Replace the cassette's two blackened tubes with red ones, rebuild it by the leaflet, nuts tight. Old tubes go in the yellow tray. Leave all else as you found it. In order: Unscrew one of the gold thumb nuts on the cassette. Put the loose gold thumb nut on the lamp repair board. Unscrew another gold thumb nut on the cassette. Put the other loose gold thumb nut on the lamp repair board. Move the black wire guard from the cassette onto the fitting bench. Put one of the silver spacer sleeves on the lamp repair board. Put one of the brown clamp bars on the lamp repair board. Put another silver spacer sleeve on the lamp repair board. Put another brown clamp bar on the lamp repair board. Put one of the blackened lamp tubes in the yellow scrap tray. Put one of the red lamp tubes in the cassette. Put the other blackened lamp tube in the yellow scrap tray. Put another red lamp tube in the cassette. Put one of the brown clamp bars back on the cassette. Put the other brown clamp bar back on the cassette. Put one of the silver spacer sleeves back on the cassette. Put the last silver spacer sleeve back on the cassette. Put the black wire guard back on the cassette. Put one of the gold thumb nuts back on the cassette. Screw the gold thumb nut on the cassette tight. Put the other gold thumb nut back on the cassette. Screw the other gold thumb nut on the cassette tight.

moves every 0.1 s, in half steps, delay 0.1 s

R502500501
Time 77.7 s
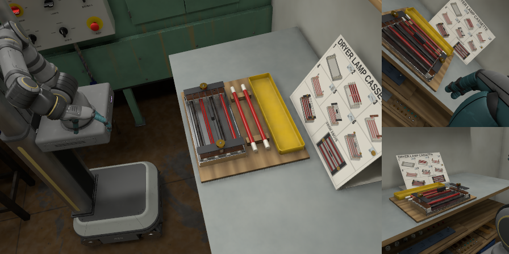C551 R399681398500600500600500507081t513490603i518589604m503590605e336640462

B503497500
B512489500
B523479500
B534470500
B541463500
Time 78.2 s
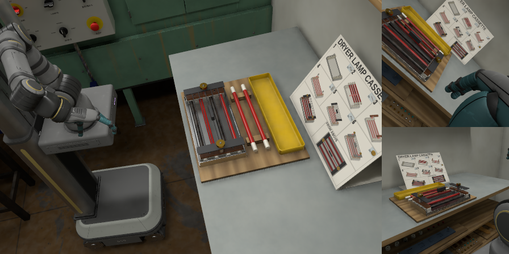C551 R407681392500600500600500507081t513490603i518589604m503590605e345640455

B545459500
R502500496 B544460500
B540464500
B532471500
B522480500
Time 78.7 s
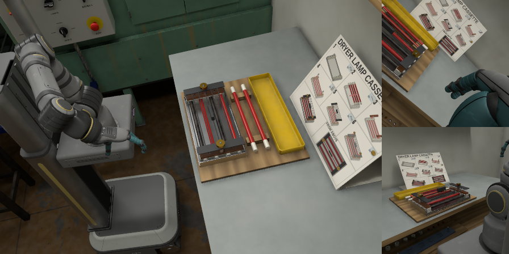C551 R428681375500600500600500507081t513490603i518589604m503590605e364640441

hold
hold
hold
hold
hold
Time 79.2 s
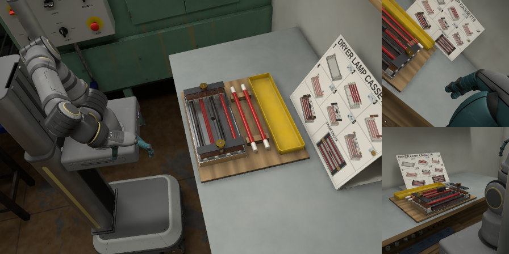C551 R432681373500600500600500507081t513490603i518589604m503590605e370640436

hold
hold
hold
Ri501500500
Rm501500500
Ri502500500m502500500
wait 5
R517492510500530500500t500505501i500492501m500494500
R536484522500562500500t500511501i500486501m500489500
R568480543499588502500t500512501i500487500m500488500
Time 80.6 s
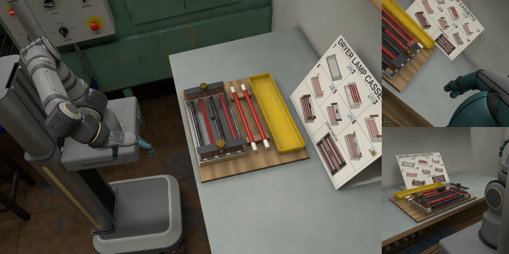C551 R432681373500600500600500505081t513491604i520586605m505588605e369640437

R595480560499598502500t500512500i500489500m500488500
R616486573498600499500t500511500i500488500m500488500
R627490578498602499500t500512500i500495500m500488500
R630496581499602497500t500505500i500495500m500495500
R632500582499602497500t500504500m500496500
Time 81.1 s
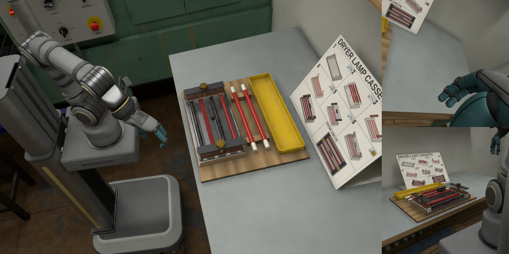C551 R449678383498600500584502446046t513509605i520567605m505568605e367640445

R632510582497602496500t500499500i500499500m500499500
R630522581497602496500t501511498i500495499m500493498
R623542576497602496500t500501500i500499500m500499500
R614564572497602496500t500509499i500495499m500496499
R598588560497602496500t499497501i500502501m500502501
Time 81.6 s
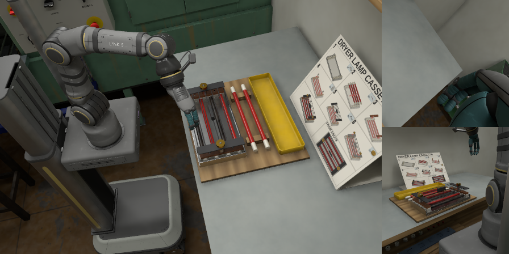C551 R473680399498600501531501405033t513517604i520563605m505562604e388639442

R582608552496602498500i500502500
R561626540498602499500t500496500
R544638528498602499500
R527640517498602499500
R514634509498598499500
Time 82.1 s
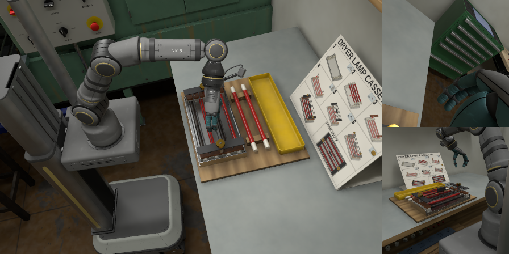C551 R489701409500600501463501407037t513515604i520564605m505564605e418651436

R505612504498576499500
R500586500500550500500
R498550499
R500524500
R500508500
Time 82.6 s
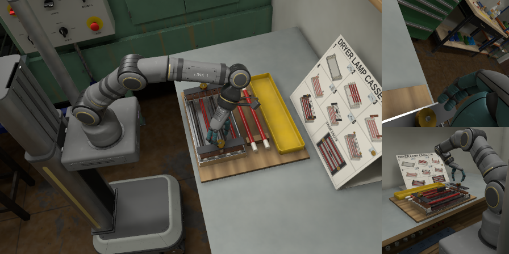C551 R491722410500600500424500434037t513515604i520564605m505564605e432664435

hold
hold
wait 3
R500506496
R499514493
R499524493
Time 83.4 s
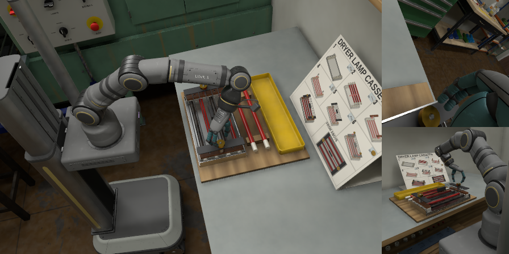C551 R491723410500600500424500435037t513515604i520564605m505564605e432664434

R498528495t500503500i500498500m500497500
R499524497t500505500i500496500m500495500
Rt500505500i500496500m500495500
R500506500500498500500t500504500i500496500m500495500
R500502500500496500500t500503500i500496500m500495500
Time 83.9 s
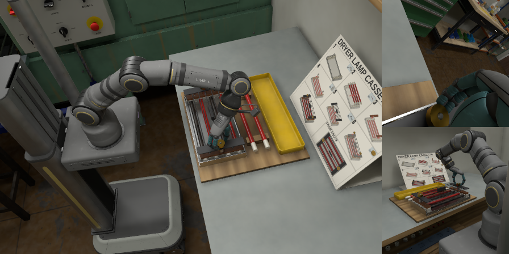C551 R491728409500600500424500435027t513520604i520560605m505559606e432665434

R500500500500494500500t500503500i500496500m500500499
R500500500500494500500t500504500i500496500m500500499
R500500500500494500500t500503500i500499500m500497499
R500500500500492500500t500510498i499496499m500492498
R500500500500488500500t501514496i499494498m500490497
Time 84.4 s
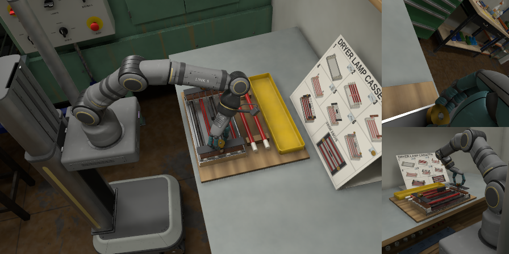C551 R491728409500600500426500432024t513521605i520558605m505558605e432664434

R500500500500480500500m500492498
R502500501500468500500t500514496i499493499m500491498
R502500501500452500500
R502500501500420500500i499493498e448446502
R502500501500386500500m499491497
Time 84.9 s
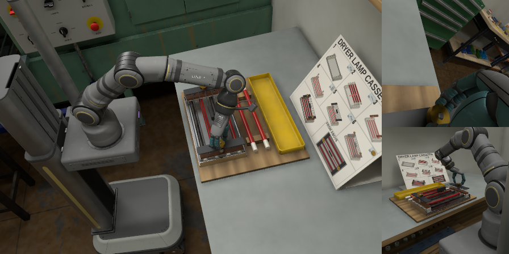C551 R491728409500600500445500416022t514522604i520556605m506557606e428659435

R500500500500362500500t500516495i499492498m499490496
R499498502500350500500t501519494i499492498m499489496
R499498502500348500500t501521493i499491498m500488496
R499496502500348500500m500489496
R499496502501354498500
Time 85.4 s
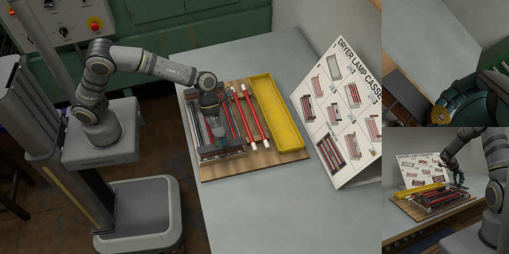C551 R491728409500600500528500404021t514522604i520555605m505556605e413647435

R499496502503364499500
R500496500503374499500e447488466
R500498500501386498500
R501500498501392498500
R503502499501388498500
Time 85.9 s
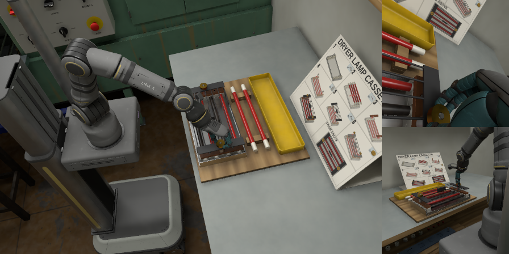C551 R490728410498600500592502461021t514523604i520556605m505557606e399642432

R503500499503374499500
R503498499504360497500t500519494i499490497m500488496
R504496497506350496500
R504496497506348496500
R504498497505346498500
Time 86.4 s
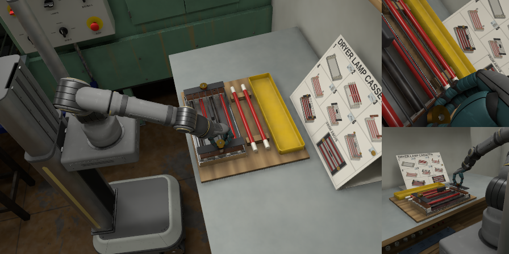C551 R490728410499600498584502555021t513522605i520555605m505555605e396658399

R504500497504346500500t500521493i499493498
R504500497504346500500
R503500499505358503500
R503500499505380503500t497521492m500491496
R502502501503412504500t498511497i499496499m500495498
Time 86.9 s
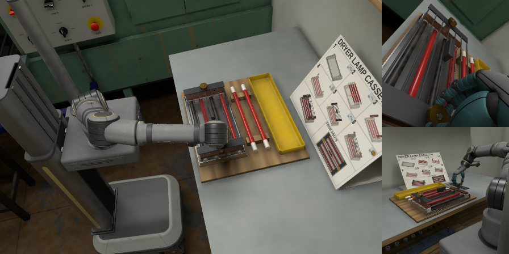C551 R490728409501600499509501600021t516522605i520556605m505555605e411676393

R502500501501446503500t500499500i500499500m500499500
R502500501501472503500t500498500i500500499m499500500
Rt499498500i500501500m500501500
Rt498498500i500501500m500502500
Rt498498500i500502500m500503500
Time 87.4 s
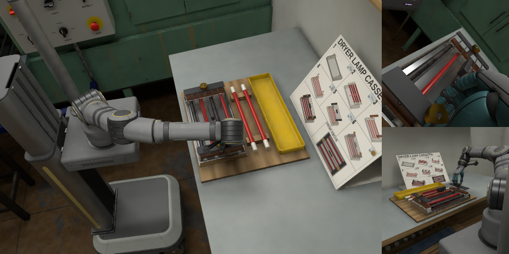C551 R491728409501600500477500597025t517519605i521558605m505557606e423682398

Rt498495500i499506500m500506500
Rt498496500
Rt498498500i499503500m501503500
R500500500500504500500
R499502502500522500500e477496483
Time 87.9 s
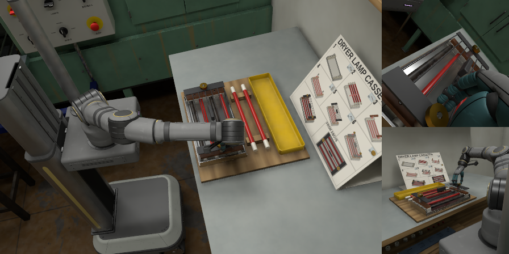C551 R491728409500600500477500597035t513515605i520563605m505563606e423682398

R499502502500546500500
R499500502500580500500
R499498502500608500500
R497498501500626500500
R497498501500636500500e385412496
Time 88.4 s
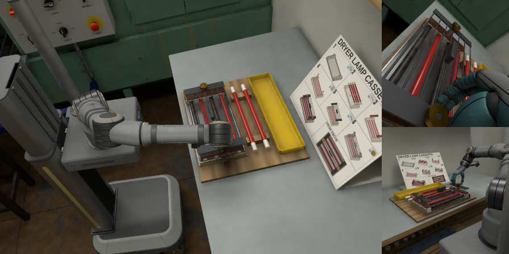C551 R491728410500600499527501596035t513515605i520563605m506563606e409675392

R498498499501640498500
R500498500501640498500
R500498500503640499500
R497500501503638499500
R498500499500632500500
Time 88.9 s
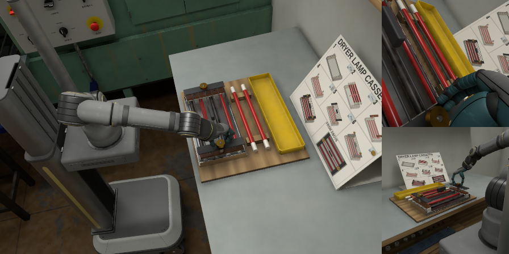C551 R491728410499600500590501544035t513515605i520563605m506563606e396659399

R498498499498622499500
R501494498496614498500
R501492498499608497500m500501500
R501492498499606497500
R504492497497610496500
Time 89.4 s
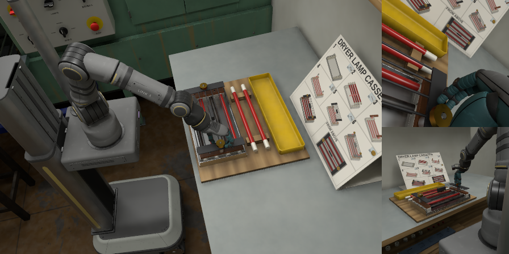C551 R490728410498600501594502466035t513515605i520563605m506563605e398643428

R504494497496622498500
R504496495494632499500
R504498495494638499500
R504500497493640501500e591542499
R503502499495640502500
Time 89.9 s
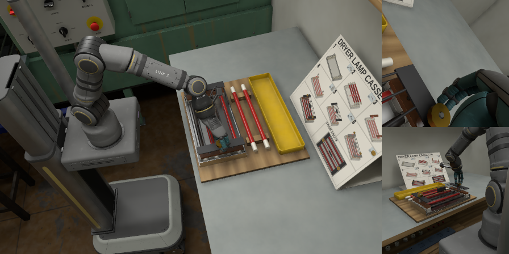C551 R491728410500600502529502404035t513515605i520563605m506563605e409646436

R502504501496640503500
R499504502496640503500t500501500m500499500
R499502502498628504500t500505500i500495500m500495500
R499500502498608504500
R499500502499562502500t499505500i500495500m500495500
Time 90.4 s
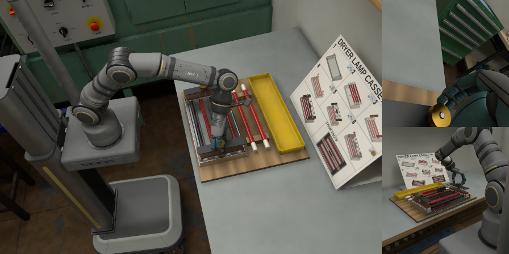C551 R491728410501600500449501414030t513518605i520561605m506560605e425656435

R499500502499508502500t499504500i500495500m500495500
R499500502500448500500t500504500i501500500m499500500
R499500502500400500500t500501500i500499500m500499500
R500500500500368500500t500506498i499496499m500496498e409422501
R500498500500352500500t500511497i499492498m500493497
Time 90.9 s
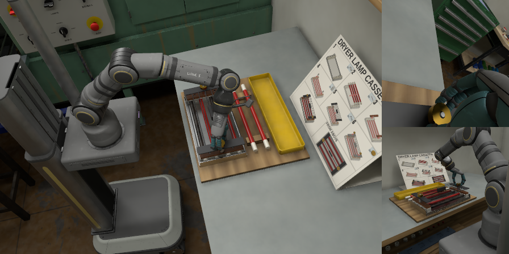C551 R491728410500600500460500408025t513521605i520558606m505559606e426658436

R500496500500346500500t500515496i499491498m500492497
R499494502500344500500i499493498
R499494502500352500500
R497494501500360500500
R499494502501370498500
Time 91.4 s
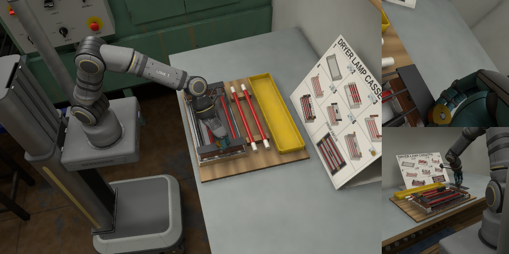C551 R491728410499600500557501418022t513522604i520556605m505557605e407645435

R500496500501380498500e454492456
R501496498502390496500
R501498498501392498500
R503498499502380496500
R503496499504366497500
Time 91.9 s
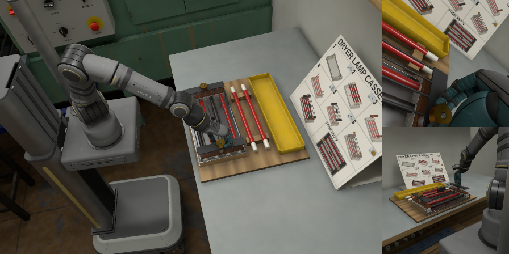C551 R490728410498600499600502491021t513523604i520556605m505558605e397644422

R504496497504354495500
R504494497506348496500
R504496497505346498500
R504496497505346498500
R504498500504344500500
